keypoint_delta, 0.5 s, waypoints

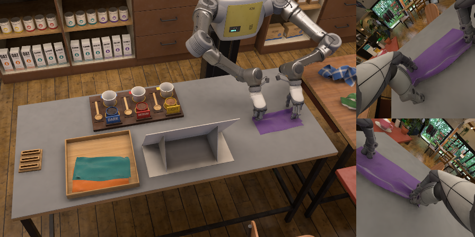R 478 1393 1288, 2 100 -8, 25 -8 -96, 0, tips 17 43 136, 26 55 136, 7 55 136, -11 47 60. L 663 1392 1341, 1 100 -3, -20 3 98, 76, tips 11 -4 133, 25 -96 136, 7 -96 135, -11 -43 71. Base. Camera 2231, 3 74 67, 100 -3 0

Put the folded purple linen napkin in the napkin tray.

R500500498500500504500501504t503521493i498492497m499492496r500499500 L501498500498496504496504513t500499500i500500500m500500500r500500500 B500500500
